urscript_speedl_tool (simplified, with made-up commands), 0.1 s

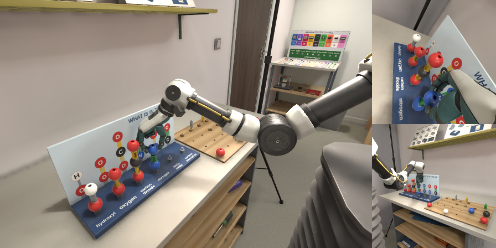R -124 393 578, 0 100 0, -98 0 -20, 29, tips 15 25 124, 24 70 125, 5 69 125, -10 43 56, -22 42 51. Base. Camera 520, -1 46 89, 100 2 0

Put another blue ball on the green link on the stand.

speedl(in_tool([0.002, -0.014, 0.034, 0.00, 0.00, 0.00]), a=5)
rq_move(215)
set_thumb([0.000, 0.000, 0.000])
set_index([0.000, 0.000, 0.000])
set_middle([0.000, 0.000, 0.000])
set_ring([0.000, 0.000, 0.000])
set_little([0.000, 0.000, 0.000])
set_base([0.000, 0.000, 0.00])
